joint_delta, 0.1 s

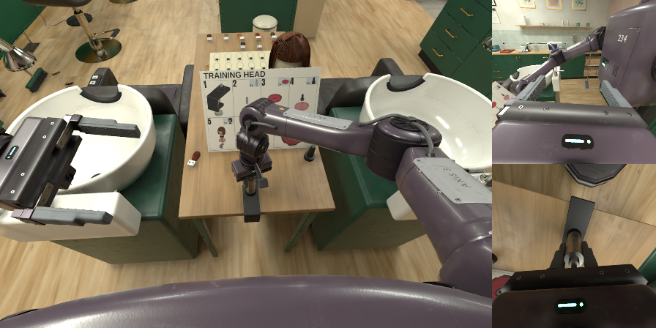R joints 67 14 -91 69 -75 -19 123, 491 -42 83, 0 0 -100, -33 94 0, 29. L joints -18 54 40 137 -65 60 -125, 288 152 507, -11 -99 -7, -99 12 -7, 110. Torso joints 857. Base. Head -3 57. Camera 126 -2 755, 54 -3 -84, -6 -100 0

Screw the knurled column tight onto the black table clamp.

R499498500495501500547494 L500501498499500499499500 B500500500 E499500
